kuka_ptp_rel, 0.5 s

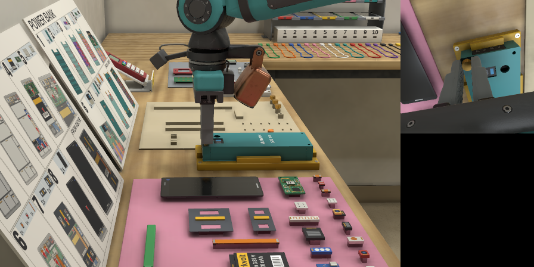R joints 12 14 90 0 75 154, 782 -152 881, 0 0 -100, 24 -97 0, 12. Camera 605 818 1208, 18 -93 -31, -98 -19 1

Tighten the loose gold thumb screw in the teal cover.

PTP_REL {A1 0.01, A2 -0.01, A3 0.04, A4 0.01, A5 0.06, A6 0.03}
GRIP(27.3)
